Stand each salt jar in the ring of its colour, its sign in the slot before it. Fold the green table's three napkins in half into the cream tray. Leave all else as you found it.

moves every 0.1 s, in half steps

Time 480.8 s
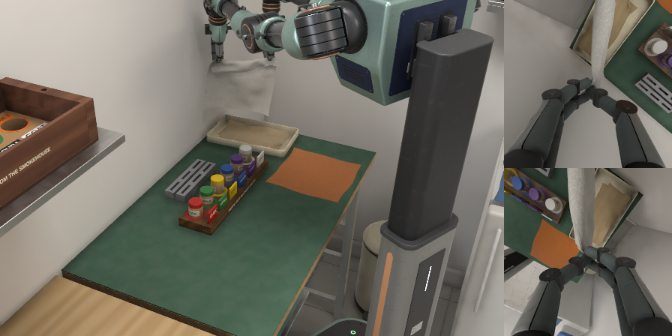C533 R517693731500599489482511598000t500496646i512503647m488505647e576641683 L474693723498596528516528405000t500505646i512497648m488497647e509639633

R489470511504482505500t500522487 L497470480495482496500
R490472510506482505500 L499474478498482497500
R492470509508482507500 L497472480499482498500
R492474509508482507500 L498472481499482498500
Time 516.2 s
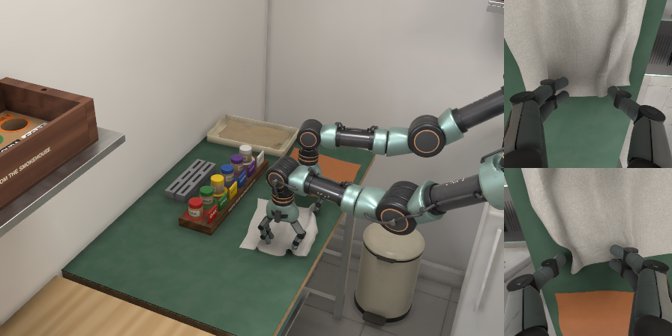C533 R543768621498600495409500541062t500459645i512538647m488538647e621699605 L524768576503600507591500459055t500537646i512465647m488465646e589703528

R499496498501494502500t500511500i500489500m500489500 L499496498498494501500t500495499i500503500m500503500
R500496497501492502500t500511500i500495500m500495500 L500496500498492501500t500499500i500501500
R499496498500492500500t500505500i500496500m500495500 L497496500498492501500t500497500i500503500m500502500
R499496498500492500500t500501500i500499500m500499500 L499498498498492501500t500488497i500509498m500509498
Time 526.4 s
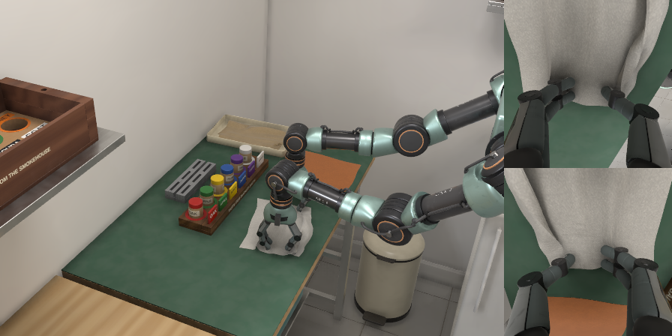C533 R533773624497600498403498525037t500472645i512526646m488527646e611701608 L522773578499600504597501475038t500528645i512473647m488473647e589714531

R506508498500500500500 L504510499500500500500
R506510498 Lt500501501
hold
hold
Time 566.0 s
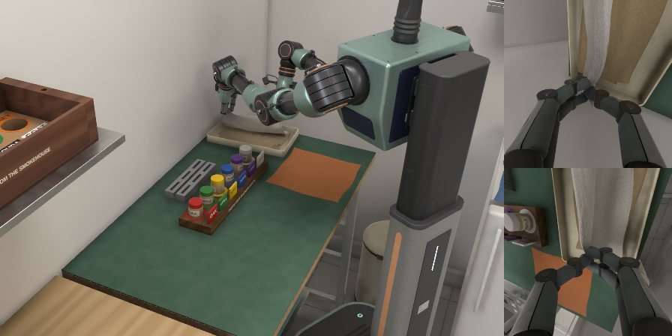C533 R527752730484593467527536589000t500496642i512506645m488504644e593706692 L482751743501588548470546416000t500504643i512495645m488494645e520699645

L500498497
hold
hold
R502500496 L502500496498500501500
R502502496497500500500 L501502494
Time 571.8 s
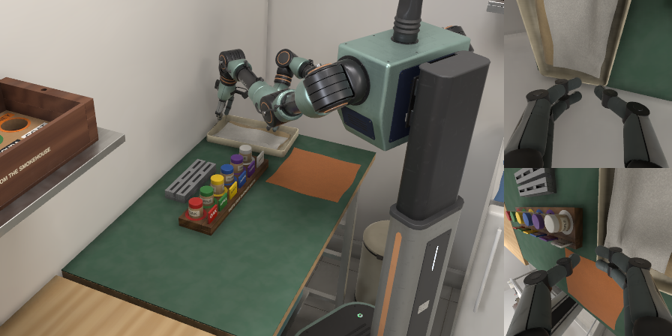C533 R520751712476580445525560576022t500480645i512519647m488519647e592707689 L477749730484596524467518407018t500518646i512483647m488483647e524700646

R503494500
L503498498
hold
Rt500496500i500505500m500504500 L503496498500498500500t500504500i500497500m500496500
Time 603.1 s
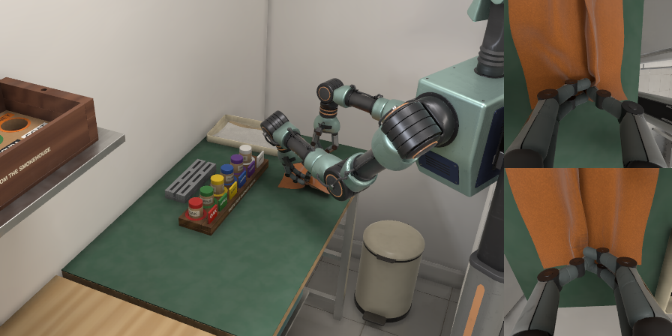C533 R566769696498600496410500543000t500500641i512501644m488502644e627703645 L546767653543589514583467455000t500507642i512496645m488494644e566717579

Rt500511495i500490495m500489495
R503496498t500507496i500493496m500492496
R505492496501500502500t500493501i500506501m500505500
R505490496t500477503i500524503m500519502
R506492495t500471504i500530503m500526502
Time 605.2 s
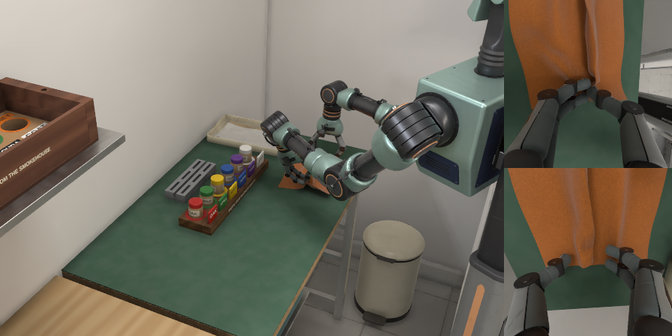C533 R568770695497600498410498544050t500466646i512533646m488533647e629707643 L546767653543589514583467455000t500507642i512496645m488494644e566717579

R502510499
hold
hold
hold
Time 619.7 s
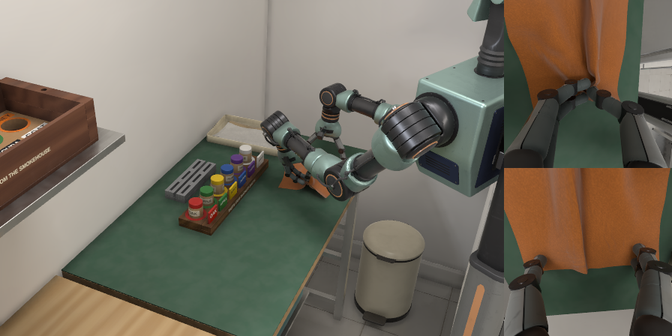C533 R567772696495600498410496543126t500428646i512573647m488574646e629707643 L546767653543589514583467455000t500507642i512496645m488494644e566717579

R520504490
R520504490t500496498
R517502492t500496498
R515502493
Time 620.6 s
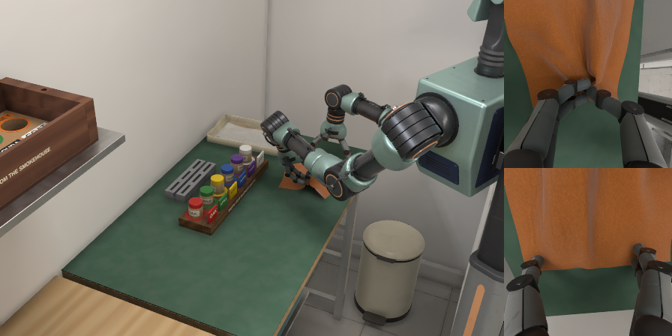C533 R570773694495600498410496543126t500425645i512573647m488573646e632711640 L546767653543589514583467455000t500507642i512496645m488494644e566717579

R503494498t500510501i500491500m500490500
R503490498t500513500i500488500m500488500
R503486498i500489500m500489500
R502480499t500508500i500490500m500489500
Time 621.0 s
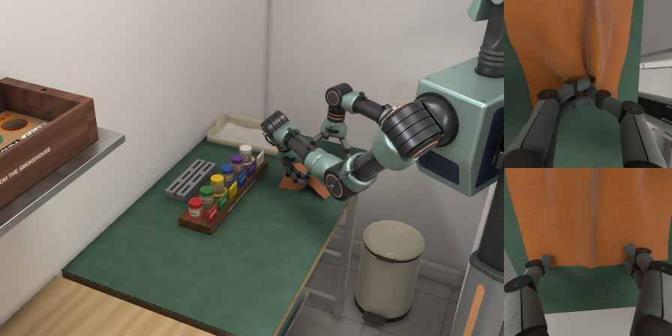C533 R571771694495600498410496543106t500437645i512560647m488560647e632712640 L546767653543589514583467455000t500507642i512496645m488494644e566717579

R502480499t500506500i500489500m500489500
R500482500t500506500i500490500m500489500
R500486500t500507500i500490500m500489500
R499490498t500507500i500489500m500488500
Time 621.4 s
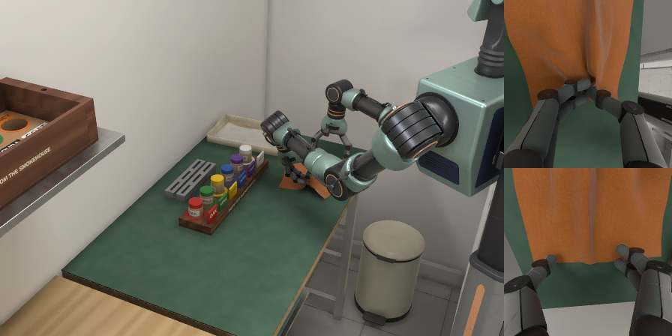C533 R570768694495600498410496543085t500445646i512548647m488547647e632712640 L546767653543589514583467455000t500507642i512496645m488494644e566717579

R499494498t500508500i500489500m500488500
R499496498502500499500t500509500i500489500m500488500
R499498498t500509500i500488500m500488500
R497498500t500509500i500488500m500488500
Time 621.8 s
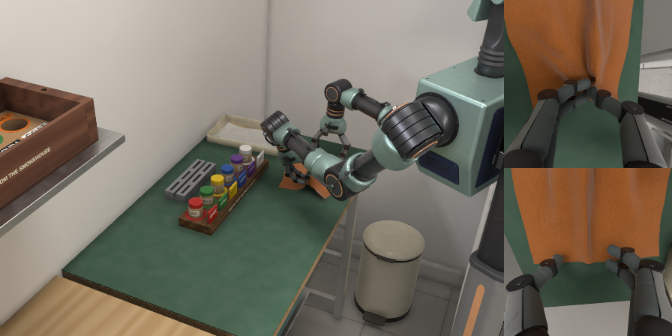C533 R570768694495600499410496543060t500456646i512534647m488532647e631711640 L546767653543589514583467455000t500507642i512496645m488494644e566717579

R497498500499500498500t500509500i500487500m500488500
R497498500t500511500i500494500m500494500
R497498500t500512500i500494500m500495500
R496498498t500512500
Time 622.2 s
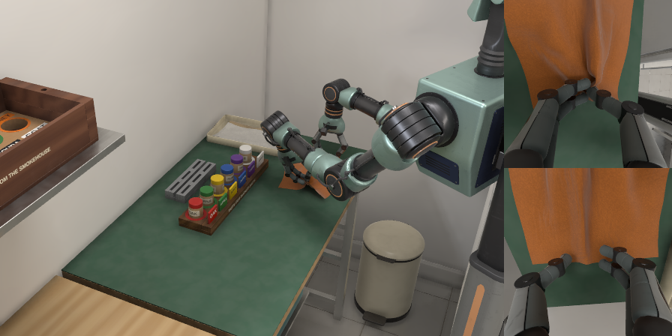C533 R569768694496600498410497543040t500467646i512525647m488524647e630709641 L546767653543589514583467455000t500507642i512496645m488494644e566717579

R496496498t500503499i500496499m500497499
R496498498t500509497i500491497m500492497
R496498501502500499500t500502499i500498499m500499499
R496498501t500508498i500495499m500496499
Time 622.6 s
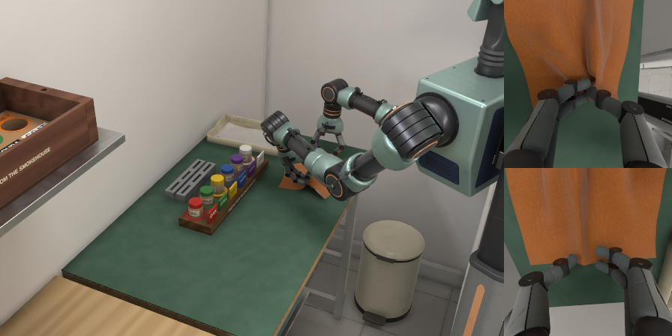C533 R568768695497600499410498543026t500476644i512519645m488519645e629708641 L546767653543589514583467455000t500507642i512496645m488494644e566717579

Rt500500501i500504501m500504501
R499498498t500501500i500500501m500500501
R499498498t500499501i500504501m500504501
R497498500499500498500t500500501
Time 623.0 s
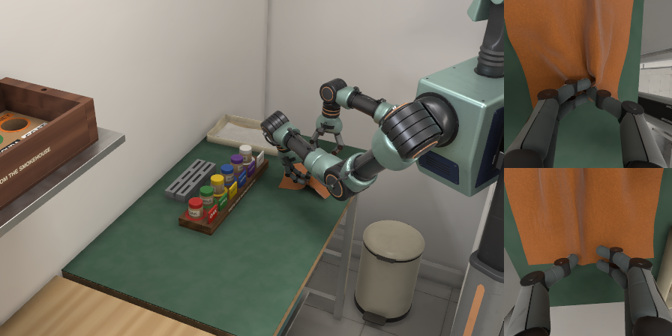C533 R567768695497600499410498543026t500477645i512520646m488521646e629707642 L546767653543589514583467455000t500507642i512496645m488494644e566717579

hold
R499498498
hold
R500496497
hold
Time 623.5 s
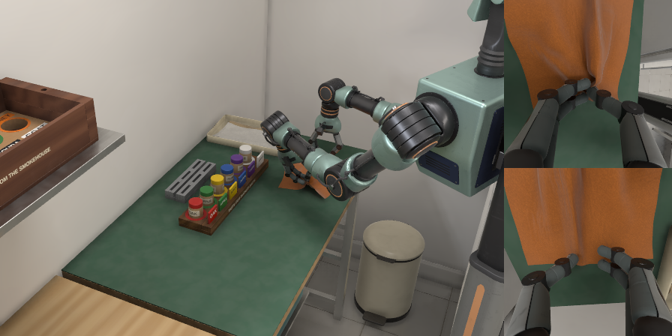C533 R566768695498600498410498543028t500477645i512522647m488522646e628706643 L546767653543589514583467455000t500507642i512496645m488494644e566717579

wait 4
R502500499
R502502499
R502504499
R503506498
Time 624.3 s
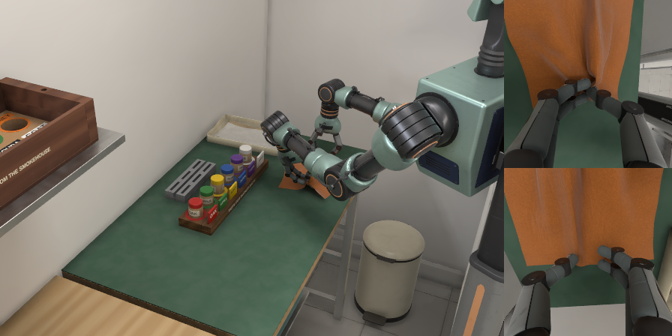C533 R566769695498600498410499543028t500477645i512522647m488522646e628706643 L546767653543589514583467455000t500507642i512496645m488494644e566717579

R503508498
R503510498
R502510499
R502510499
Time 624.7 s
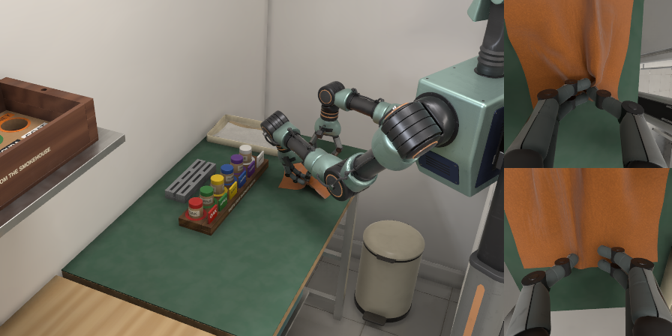C533 R566771695498600498410499543028t500477645i512522647m488522646e628706643 L546767653543589514583467455000t500507642i512496645m488494644e566717579

R502508499
R503504498
hold
hold
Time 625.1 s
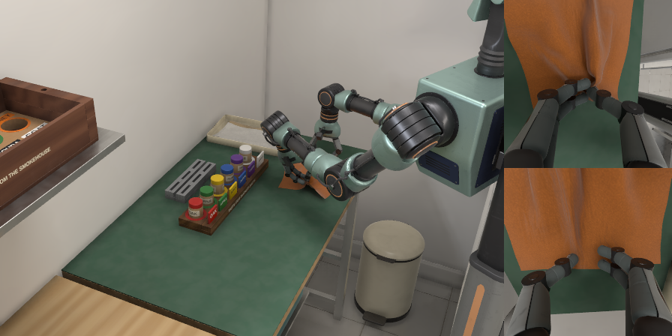C533 R566772695497600498410498543028t500477645i512522647m488522646e628705643 L546767653543589514583467455000t500507642i512496645m488494644e566717579

R503500498
R502504499
R500508497
R499508498
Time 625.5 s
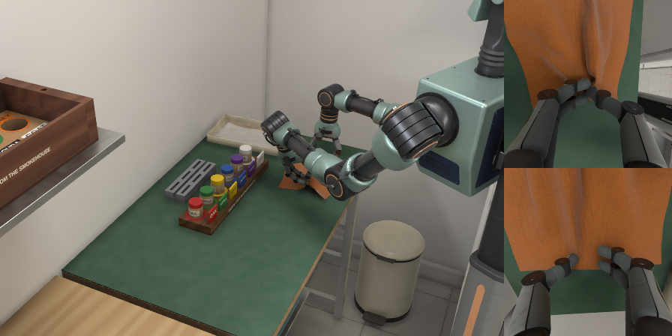C533 R566773695498600499410498543027t500477645i512522647m488522646e628705644 L546767653543589514583467455000t500507642i512496645m488494644e566717579

R500510497m500500501
hold
R502508499t500500501m500501501
hold
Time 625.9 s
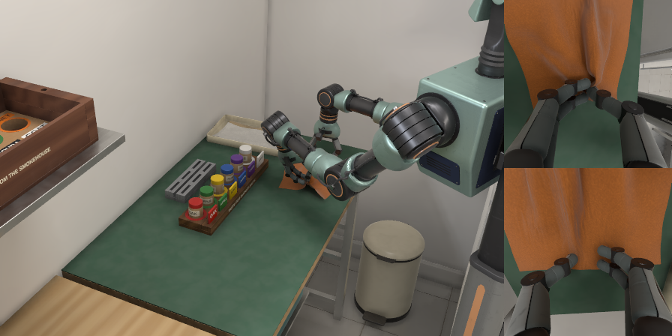C533 R566773695498600499410499543028t500476645i512522646m488521646e627704644 L546767653543589514583467455000t500507642i512496645m488494644e566717579

Rm500502501
hold
Rm500503501
Rt500501500
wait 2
R502508496502500499500m500504501
R502508496503500498500
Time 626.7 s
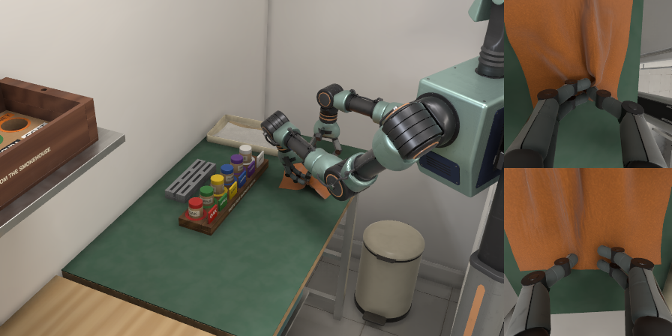C533 R566773695498600499410499543028t500476645i512522646m488521646e627704644 L546767653543589514583467455000t500507642i512496645m488494644e566717579

hold
hold
Rt500502500m500505501
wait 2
Rt500505500i500495500m500497501
hold
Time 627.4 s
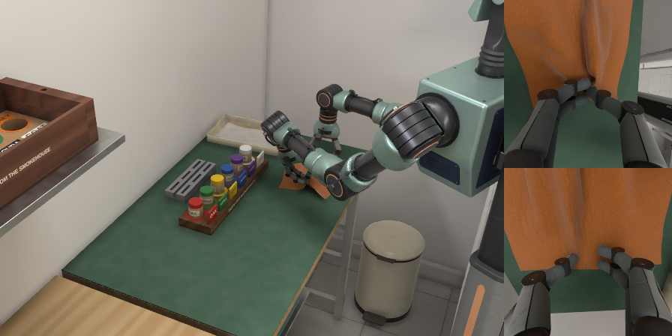C533 R566773695499600500410499544027t500477646i512522647m488521646e627704644 L546767653543589514583467455000t500507642i512496645m488494644e566717579

Rm500496500
R503510498t500505498i500497499m500496499
R503510498t500515495i500491497m500489497
Rt500522491i500486495m500483494
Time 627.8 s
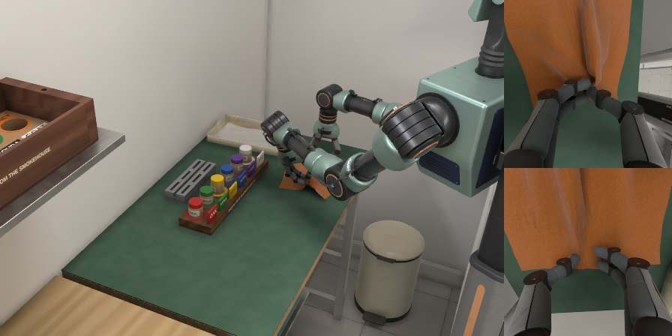C533 R566773695499600500410499543021t500479645i512517646m488520646e627704644 L546767653543589514583467455000t500507642i512496645m488494644e566717579

Rt500519492i500487495m500483494
Rt500509496i500492497m500488496
Rt500500501i500498500m500496500
Rt500497503i500500501m500499501
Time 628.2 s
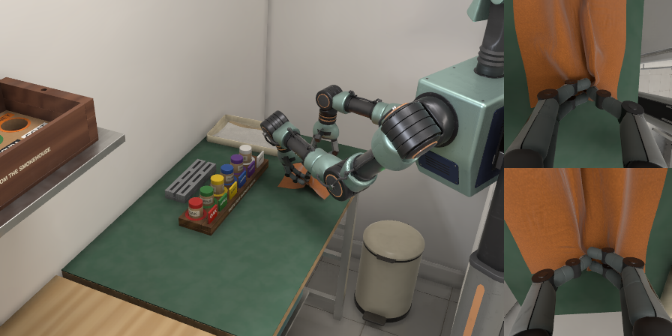C533 R565774695499600500410499543000t500496639i512507643m488509643e627704644 L546767653543589514583467455000t500507642i512496645m488494644e566717579

Rt500495504i500502502m500500502
Rt500494504m500501502
Ri500502502
Rt500497502m500502502
Ri500502502
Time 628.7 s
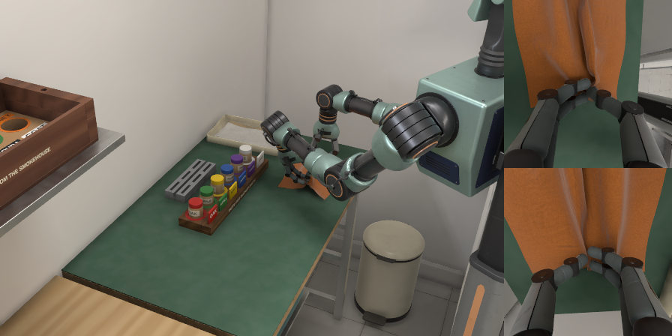C533 R566773695499600500410499543000t500491644i512508645m488509645e627704644 L546767653543589514583467455000t500507642i512496645m488494644e566717579

Rt500497501
Rt500502499i500499500m500498500
Rt500510495i500493497m500492497
Rt500518491i500487494m500486494
Ri500487494m500486494
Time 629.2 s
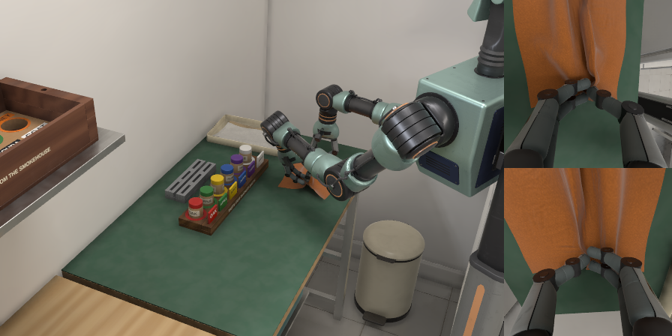C533 R565773695498600500410498543000t500494642i512507645m488507644e627704644 L546767653543589514583467455000t500507642i512496645m488494644e566717579

Rt500515492
hold
Ri500486494
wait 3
R505498496500500500500
R506498495
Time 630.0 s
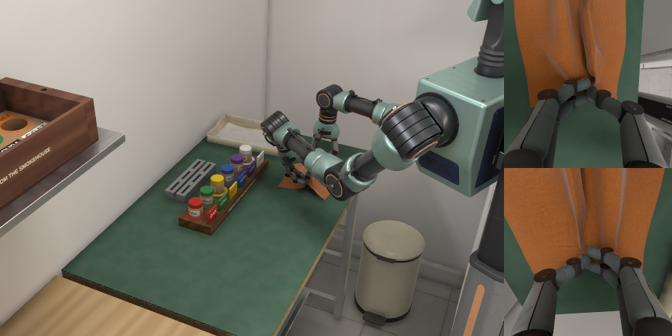C533 R565773695498600500410498544000t500495642i512507645m488506644e627704644 L546767653543589514583467455000t500507642i512496645m488494644e566717579

R506494495
R506488495t500515492
R505482496
R503480498m500487494
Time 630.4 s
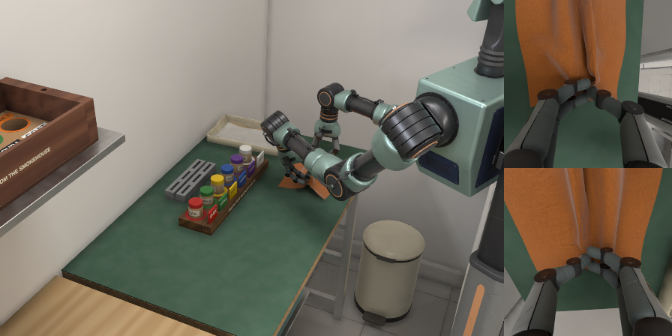C533 R566771695498600500410499544000t500495642i512507645m488506644e627706642 L546767653543589514583467455000t500507642i512496645m488494644e566717579

R502480499
R502480499i500486493
R503482498t500516491
R503486498
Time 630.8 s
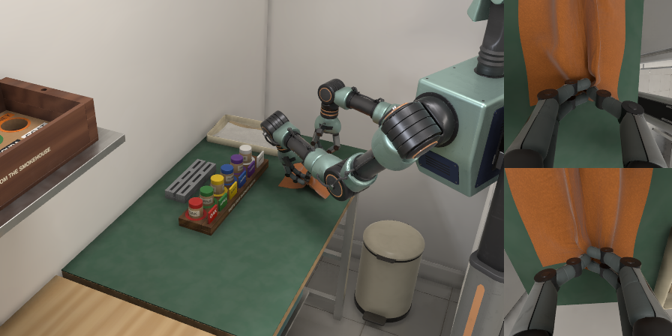C533 R566768695498600500410499543000t500495642i512507645m488505644e627706642 L546767653543589514583467455000t500507642i512496645m488494644e566717579

R503490498
hold
hold
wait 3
R502494499 L502494499
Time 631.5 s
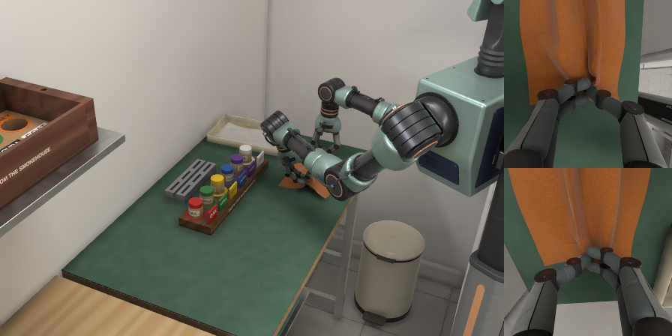C533 R566767695498600500410499543000t500495642i512507645m488505644e627706642 L546767653543589514583467455000t500507642i512496645m488494644e566717579

R502484499e496478505 L502484499e497482502
R502468499e496462505 L502468499e497466502
R503452498500500500500e496450505 L502454499e497454502
R503442498e498450504 L502444496e497452502
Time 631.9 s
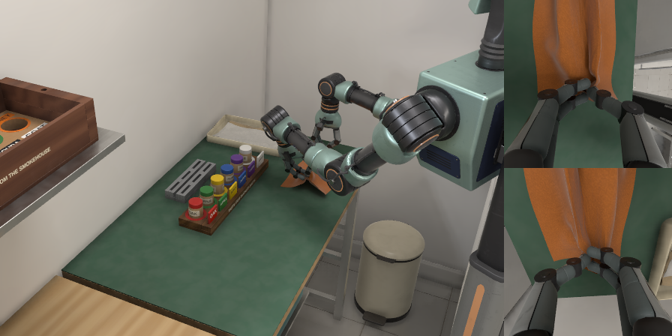C533 R566761695499600500410499544000t500495642i512507645m488505644e627701642 L546761653543589514583467455000t500507642i512496645m488494644e566712579

R503444498e498450504 L503444498e497452502
R502448499e498450504 L502446499e495450504
R503454498e498450504 L502452499e495452504
R502454499e498450504 L500454497e497452502
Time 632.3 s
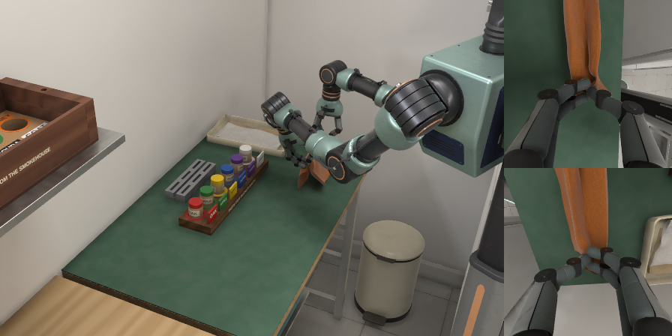C533 R566751695499600500410499543000t500495642i512507645m488505644e627692642 L546750653543589514583467455000t500507642i512496645m488494644e566703579

R502456496e498450504 L500456497e497452502
R502454496e498450504 L502454499e497452502
R503456498e498450504 L502456499e497452502
R502462499e498450507 L503462498e497454502
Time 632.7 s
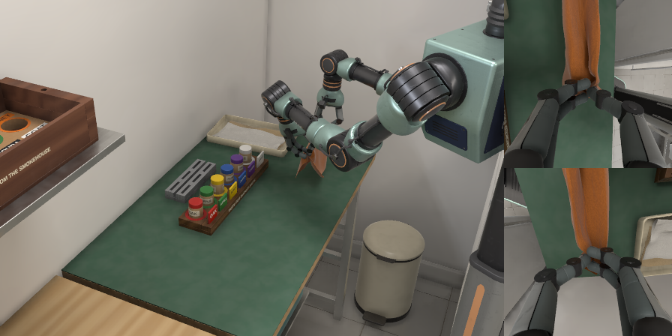C533 R566742695499600500410499543000t500495642i512507645m488505644e627682642 L546741653543589514583467455000t500507642i512496645m488494644e566694579

R502476499e498460507 L502478499e496464501
L502492499
L500498497
hold
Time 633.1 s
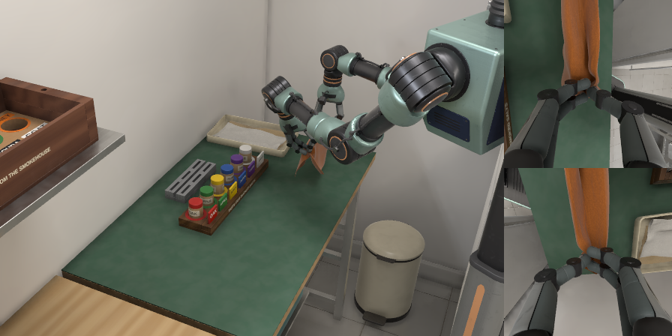C533 R566739695499600500410499544000t500495642i512507645m488505644e627678642 L546739653543589514583467455000t500507642i512496645m488494644e566689579

hold
R503496498
hold
hold
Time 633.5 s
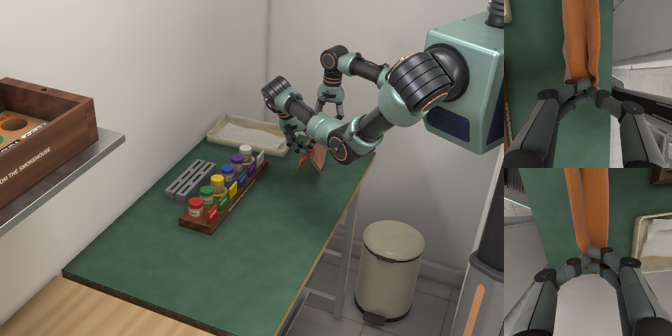C533 R566739695499600500410499543000t500495642i512507645m488505644e627678642 L546739653543589514583467455000t500507642i512496645m488494644e566690579

hold
hold
hold
hold
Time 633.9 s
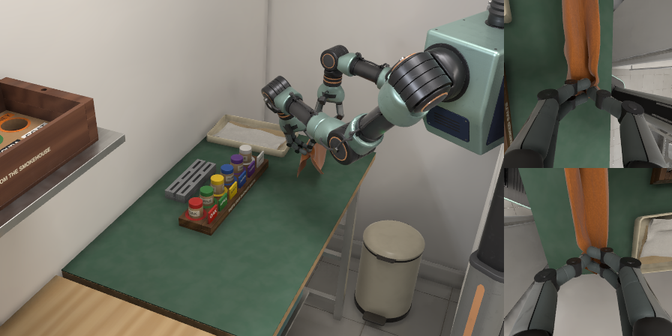C533 R566739695499600500410499543000t500495642i512507645m488505644e627678642 L546739653543589514583467455000t500507642i512496645m488494644e566690579

hold
hold
hold
hold
